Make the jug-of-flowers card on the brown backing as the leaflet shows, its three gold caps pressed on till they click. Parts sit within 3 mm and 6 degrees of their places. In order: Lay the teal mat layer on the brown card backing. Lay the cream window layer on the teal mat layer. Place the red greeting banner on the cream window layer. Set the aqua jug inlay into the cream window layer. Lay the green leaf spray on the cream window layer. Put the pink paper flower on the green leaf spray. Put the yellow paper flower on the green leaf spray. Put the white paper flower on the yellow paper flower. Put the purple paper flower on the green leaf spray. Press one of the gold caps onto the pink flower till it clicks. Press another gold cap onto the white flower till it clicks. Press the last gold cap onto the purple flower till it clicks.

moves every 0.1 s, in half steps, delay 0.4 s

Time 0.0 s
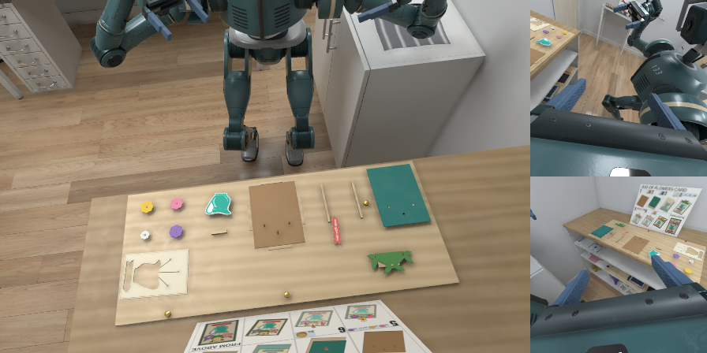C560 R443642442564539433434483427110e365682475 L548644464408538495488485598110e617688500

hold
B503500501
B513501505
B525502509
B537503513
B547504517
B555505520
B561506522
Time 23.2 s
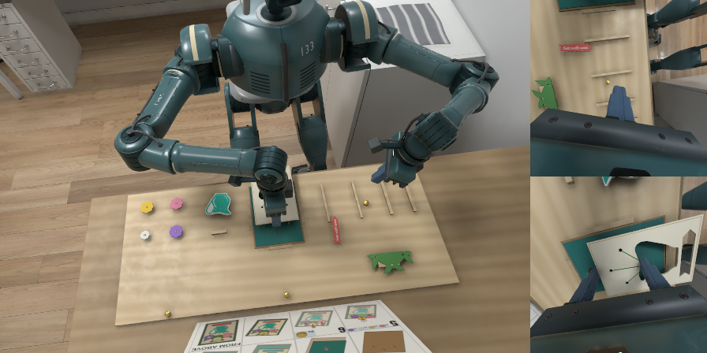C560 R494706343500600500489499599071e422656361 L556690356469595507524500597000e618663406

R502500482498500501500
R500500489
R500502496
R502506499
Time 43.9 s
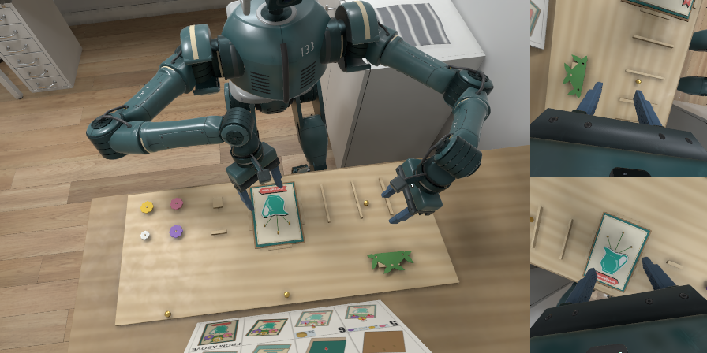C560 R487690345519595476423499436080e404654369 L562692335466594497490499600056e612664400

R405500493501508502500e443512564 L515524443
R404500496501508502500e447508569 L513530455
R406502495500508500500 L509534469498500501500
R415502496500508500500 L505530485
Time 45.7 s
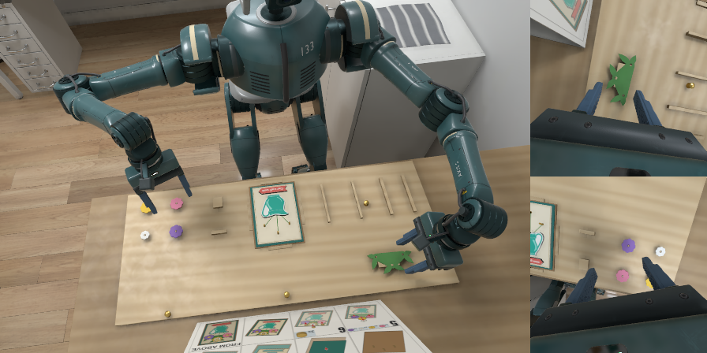C560 R432690343514595473412500452080e371660406 L569703311463593496490500599056e595664387

L491522499499500498500
L493518498
L496514500
hold
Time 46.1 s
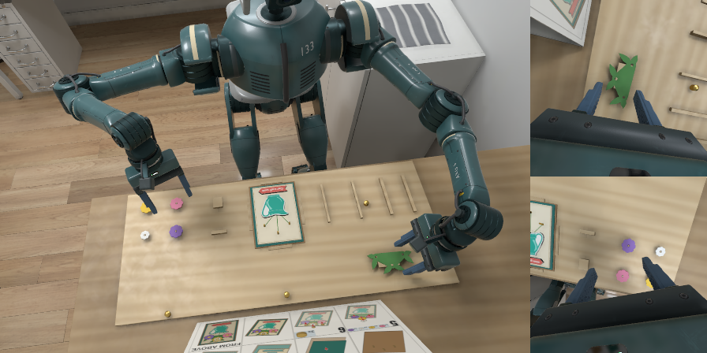C560 R432690343514595473412500452080e371660406 L568706311463593496489500599056e596666387

L500504500
hold
hold
hold
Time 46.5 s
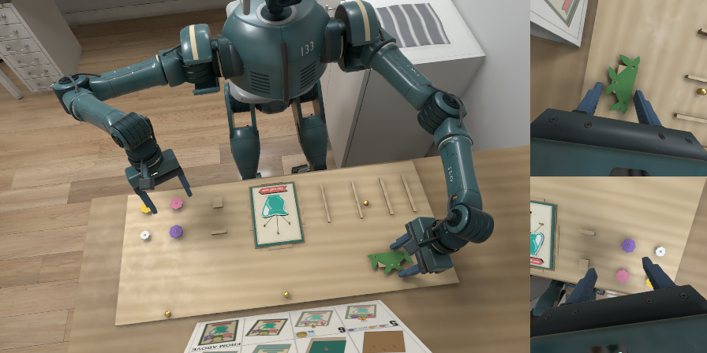C560 R432690343514595473412500452080e371660406 L567710311464593495489500599056e596668387

L498500501500500500476
hold
hold
hold
hold
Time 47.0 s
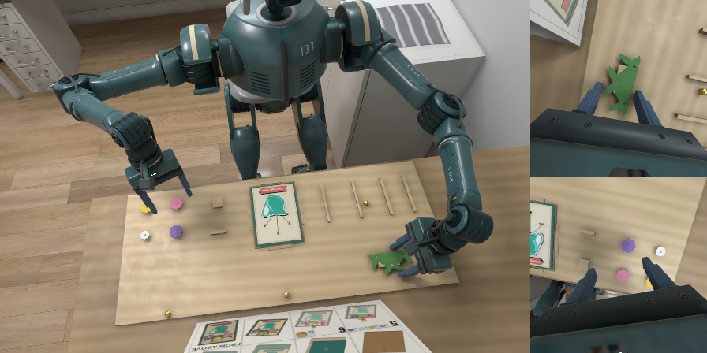C560 R432690343514595473412500452080e371660406 L567710311464593495489500599056e596668387

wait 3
L500488500
L500478500
L500468500
L494464500
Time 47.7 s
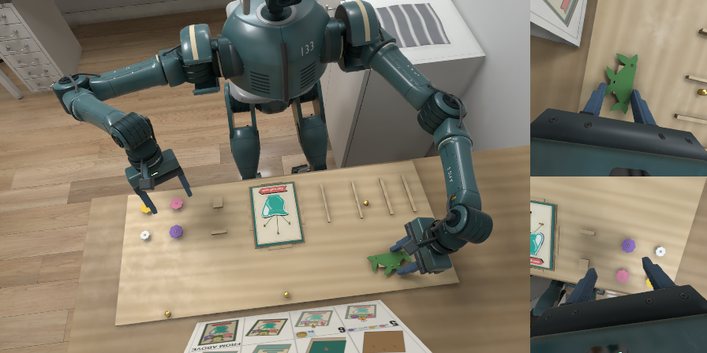C560 R432690343514595473412500452080e371660406 L567710311464593495489500599044e596668387

L476458505
L453458512
L427472517
L410490522
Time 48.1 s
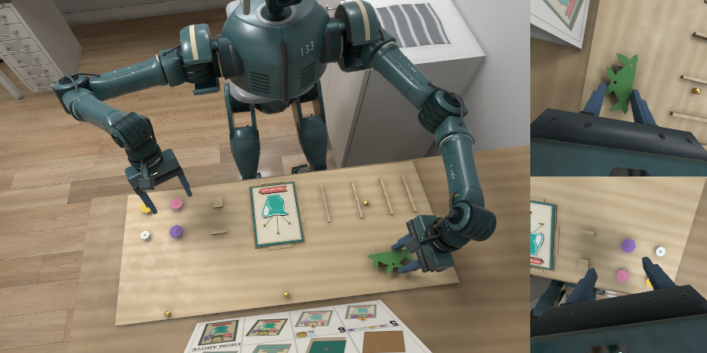C560 R432690343514595473412500452080e371660406 L567706311464593495489500599044e595666387

L404500524
L402500524
L402500523
L402500523
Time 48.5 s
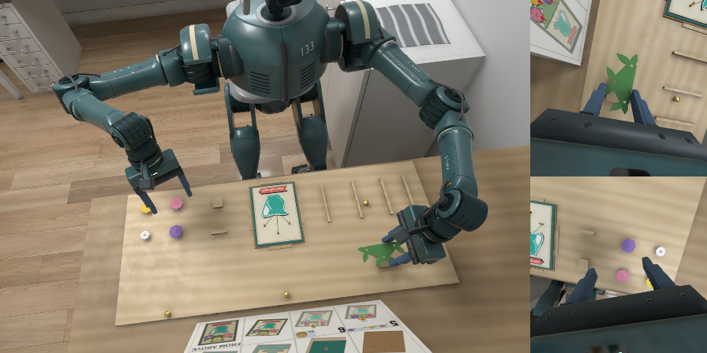C560 R432690343514595473412500452080e371660406 L557698313464593495489501599044e595663386

L402500523
L402500524
L402500524500502500500
L404502524
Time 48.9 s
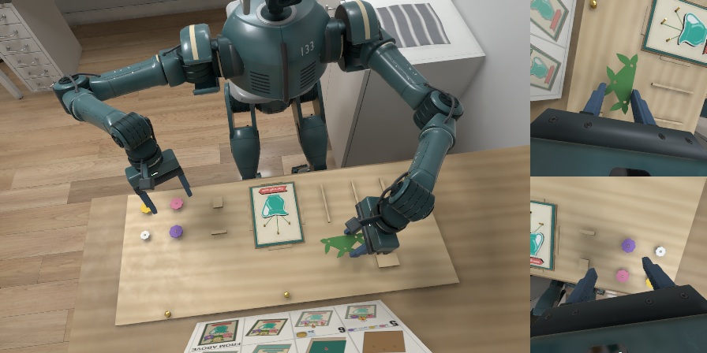C560 R432690343514595473412500452080e371660406 L536698319464593495489500599044e591664384

L417514519
L437528513
L463534510
L484530504
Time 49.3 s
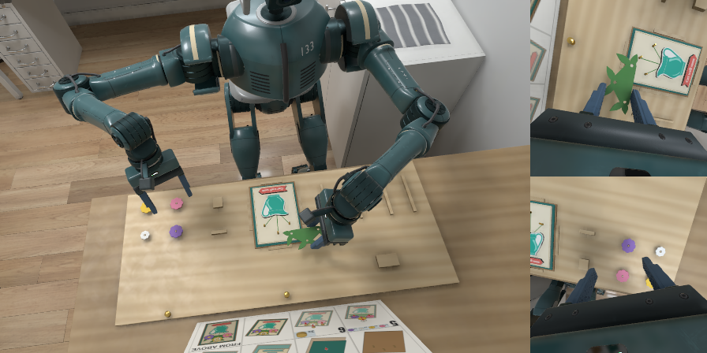C560 R432690343514595473412500452080e371660406 L514698324464593496489500599044e582665381

L498520501
L500510500
hold
hold
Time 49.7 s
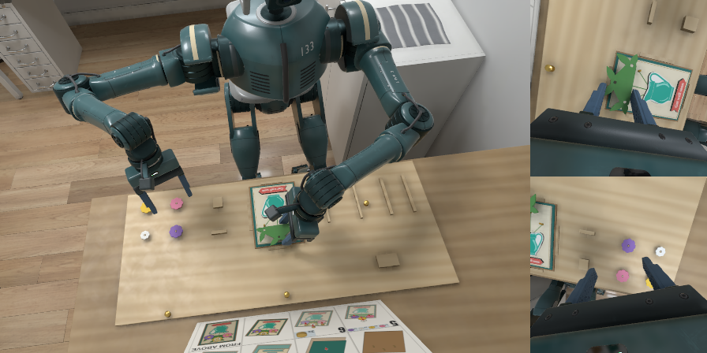C560 R432690343514595473412500452080e371660406 L500703327464593496489500599044e574667378

hold
hold
hold
L501502508500504500500
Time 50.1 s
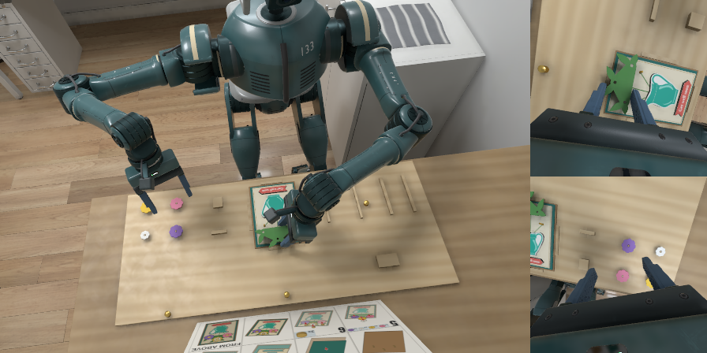C560 R432690343514595473412500452080e371660406 L499706328464593496489500599044e574668379

L503502518498506501500
L502502521498506501500
L501500519499506498500
L501500513499506498500
L501500508
L501504504
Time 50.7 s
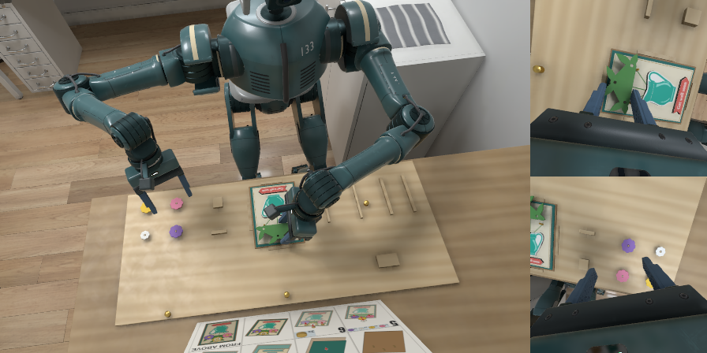C560 R432690343514595473412500452080e371660406 L500706330463593496492501600044e576669379

L500506500
L500510500
L500512500
L500512500
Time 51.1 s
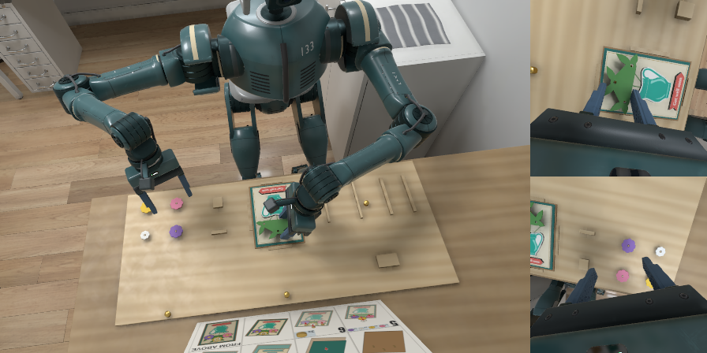C560 R432690343514595473412500452080e371660406 L500706333464593497496502600044e577669379

L500512500
L500508500
L502504499
hold
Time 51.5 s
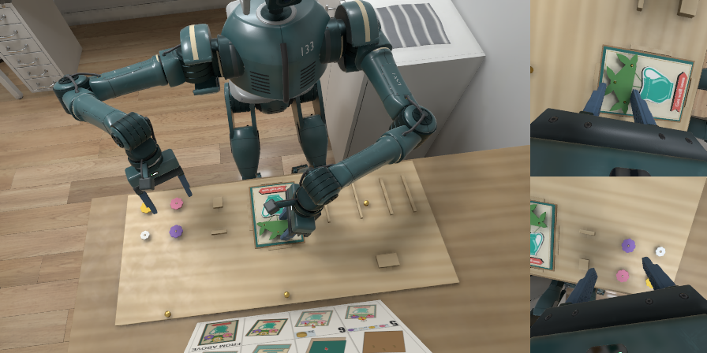C560 R432690343514595473412500452080e371660406 L500708333464593497496502600044e578670380

hold
L500502500500500500510
L500502500500500500507
hold
L500502500
hold
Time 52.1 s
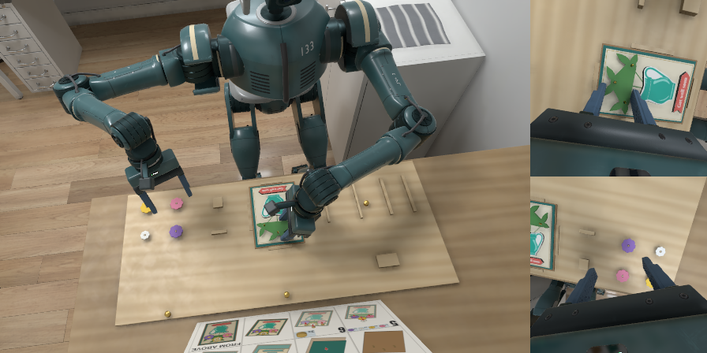C560 R432690343514595473412500452080e371660406 L500709333464593497495501600044e578671380

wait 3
R500502504500500500464 L500490500
R497502508 L500478500
R494504513 L500466500
R493506515499500498500 L500458500
R492508518 L503440501500496500500
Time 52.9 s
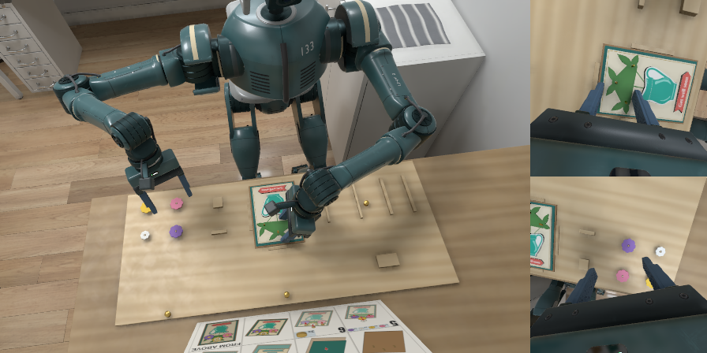C560 R432690343514595473412500452080e371660406 L500709333464593497495501600051e578671380

R491508521 L513426506501490497500
R491510521 L543434518501486497500
R492512518 L574454532501482497500
R494514517 L596476538501480497500
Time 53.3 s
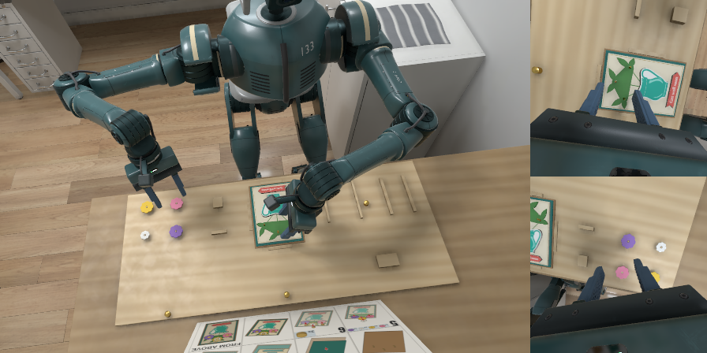C560 R431691346515595473412500452049e370660409 L500701333464593497495501600051e577667379

R495516515 L601492541503480497500
R496520512 L602500542503482497500
R495522510 L604502544502482499500
R496522506 L604502544502480499500
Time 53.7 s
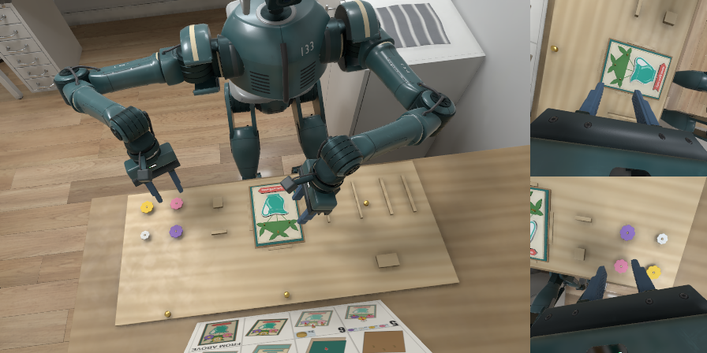C560 R429694350515595473412500452044e368661415 L512689337466594493483501599051e585661382

R498522505 L602500542501480497500
R499522503 L592502538503480497500e562498568
R500518500499500498500 L579504534503482497500e553494565
R500512500 L556506524502484499500e536500548
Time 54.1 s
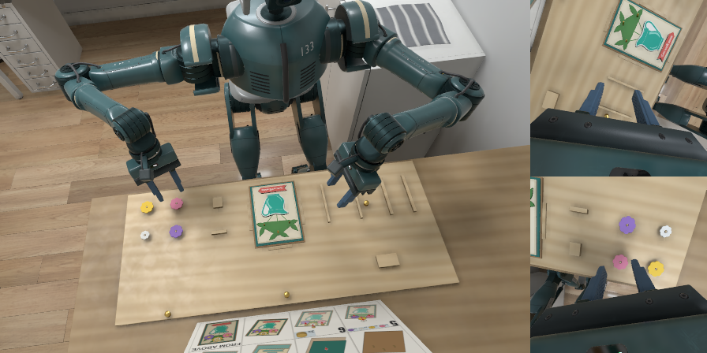C560 R428698352515595473412500452044e367662419 L534688347468594489469501595051e605662393

R500508500 L535508514502488499500
R500506500 L517508506
L507506502499498498500
hold
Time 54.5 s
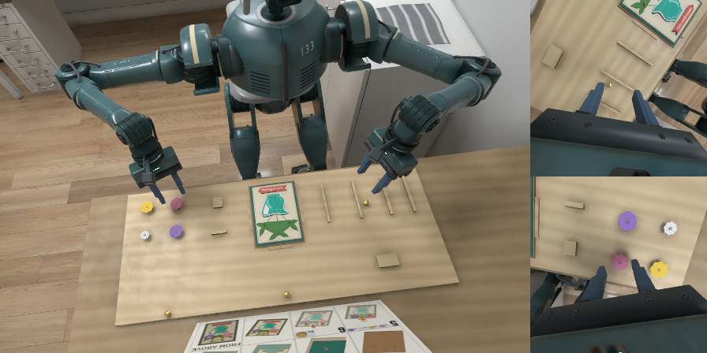C560 R428702353516595472412501452044e367662421 L553689355472595486455500590051e619662408

hold
hold
R499506496500502500500
R500512494
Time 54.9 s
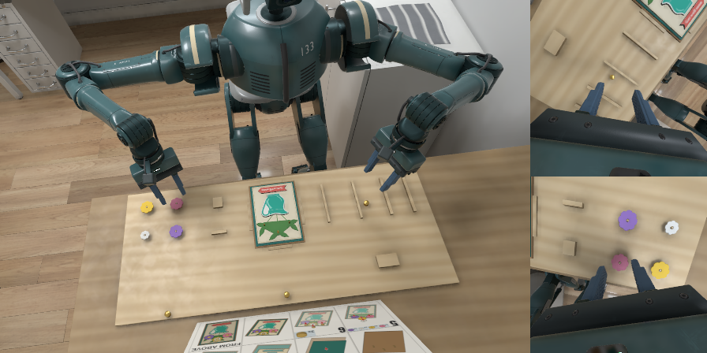C560 R428703353516595472412501452044e367662421 L556690356473595485452500587051e622663413

R502518493499500503500
R503520492
R504520494500500500500
R502518495
R500512496
